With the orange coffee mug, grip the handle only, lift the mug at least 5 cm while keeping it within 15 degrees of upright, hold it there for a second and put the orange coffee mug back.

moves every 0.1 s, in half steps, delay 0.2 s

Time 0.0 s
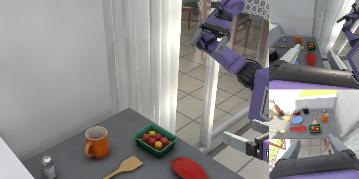C531 R560619523443558442425492566094e581647613 L560625406448526582585506552094e668629382

hold
B502500504
B508500516
B515500533
L497502494 B523501549
R496502493 L499504493 B529502561
B533502570
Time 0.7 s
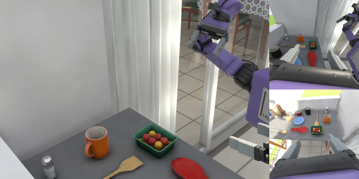C531 R556619515446557438421492561094e574647609 L563624399444526578582507557094e670629381

B535502573
L503500500 B535502573
R501498499 B533502571
B529502563
R503498500 B524501551
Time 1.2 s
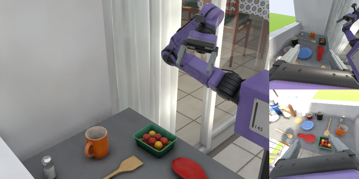C531 R542620479463558427409492540094e538647576 L578625368426526562565506575094e686629378

B517501535
R500500506 L499498504 B509501519
hold
R501498507 L497496506
hold
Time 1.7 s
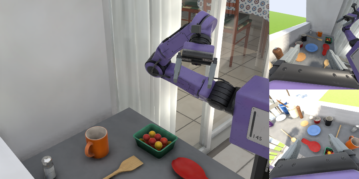C531 R539620458474558423404492526094e519647550 L590625353418526551554506584094e698629379

hold
L500502497
R500500500
hold
hold
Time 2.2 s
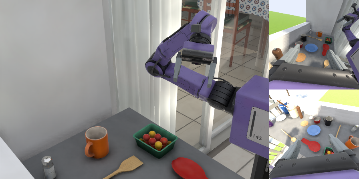C531 R539619459474558423404492527094e519647550 L590625354418526551554506584094e697629379

hold
R476510501504502499500 B500500500
R449520505507504496500
R415532507513506493500
R392540510516506490500
R380548511519508488500
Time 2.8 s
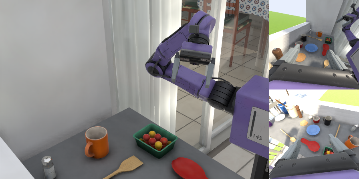C531 R536620459473559424404492527094e519648551 L590625354418526551554506584094e697629379

R374550511520508489500
R374552511520508489500
R374554511519508490500
R375556509519510490500
R375556509519510490500
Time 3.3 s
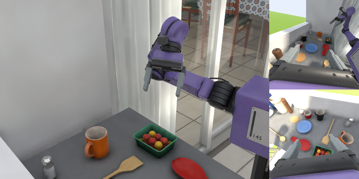C531 R512629461475570433405495531094e519653553 L590625354418526551554506584094e697629379

R377556508520510489500
R378558506520508489500
R378562504520508489500
R378566504519510490500
R383568502520510492500
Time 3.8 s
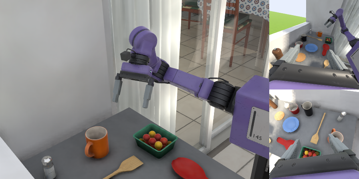C531 R487641462477580445407498536094e517654551 L590625354418526551554506584094e697629379

R385574500520510492500
R393580495519508490500
R401586490519508490500
R422582486517508492500
R447572485514506495500
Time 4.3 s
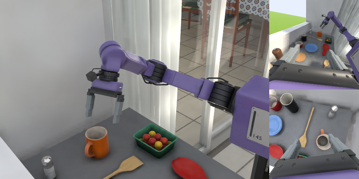C531 R465654462480588456409500541094e514652543 L590625354418526551554506584094e697629379

R472548488509504497500
hold
hold
hold
hold
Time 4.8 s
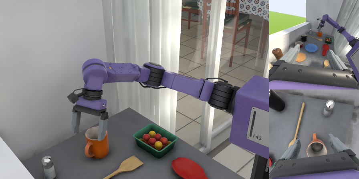C531 R452669459484593467410500544094e512652536 L590625354418526551554506584094e697629379

R496522490500502500500e496514496
R490542481
R486560474500502500500
R486562474
R489554480
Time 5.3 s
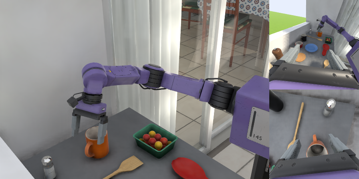C531 R452673458483593467411500545094e511653535 L590625354418526551554506584094e697629379

R495540486
R497524491
hold
hold
hold
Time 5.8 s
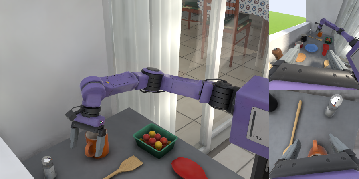C531 R450682454483593467411500546094e510656534 L590625354418526551554506584094e697629379

hold
R499500501500500500460
R500500500500500500460
R500500500500500500460
R500500500500500500460
R500500500500500500463
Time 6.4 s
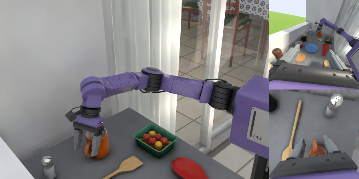C531 R450682454483593467411500546053e510656534 L590625354418526551554506584094e697629379

hold
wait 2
R500494500
R500484500
R500466500
R501442501
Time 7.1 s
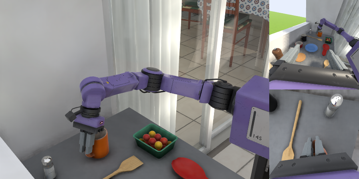C531 R450682454483593467411500546013e510656534 L590625354418526551554506584094e697629379

R503426500
R503416500
R501422501
R501436501
R501458501
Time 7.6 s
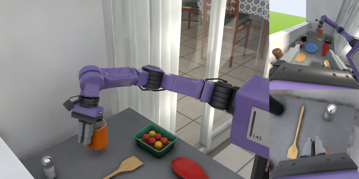C531 R450670454483593466411500545013e510652531 L590625354418526551554506584094e697629379

hold
hold
R501496499
hold
hold
hold
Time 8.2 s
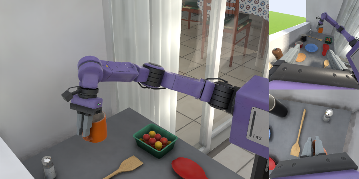C531 R450663454483593466411500546013e511648528 L590625354418526551554506584094e697629379

R501498501
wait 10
R501508501
R501524501
R501548501
R500568500
R501576501
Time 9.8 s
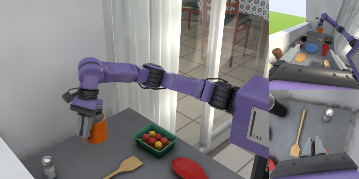C531 R450665454483593466411500545013e511649529 L590625354418526551554506584094e697629379

R501572501
R501556501
R501540501
R503524500
hold
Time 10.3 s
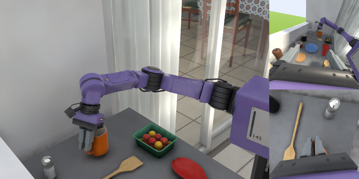C531 R450679454483593466411500546013e510655533 L590625354418526551554506584094e697629379

hold
hold
hold
R500500500500500500531
hold
hold
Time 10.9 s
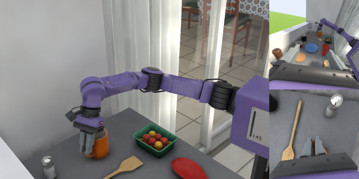C531 R450682454483593467411500546013e510656534 L590625354418526551554506584094e697629379

hold
R503484506
R508456517
R516418529
R522390540
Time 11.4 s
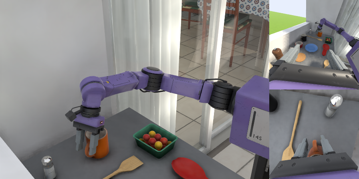C531 R450681454483593467411500546044e510656534 L590625354418526551554506584094e697629379

R526372544500500500540
R526366547500500500540e510458499
R522386540500500500540
R517428526501500499512
hold
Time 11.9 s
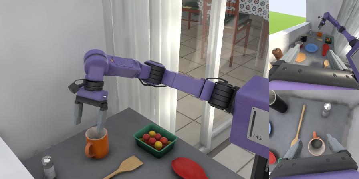C531 R454658462483592466411500546084e512649536 L590625354418526551554506584094e697629379

hold
hold
hold
R500498500
hold
hold
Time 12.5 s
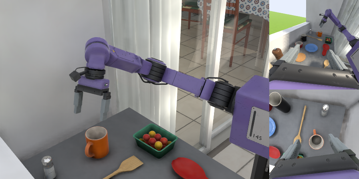C531 R455652465483593467411500546094e513646535 L590625354418526551554506584094e697629379

hold
hold
hold
hold
hold
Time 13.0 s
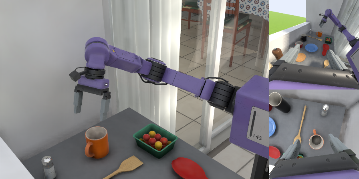C531 R455652465483593467411500546094e513646535 L590625354418526551554506584094e697629379

hold
hold
hold
hold
hold
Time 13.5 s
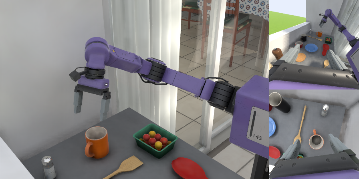C531 R455652465483593467411500546094e513646535 L590625354418526551554506584094e697629379

done
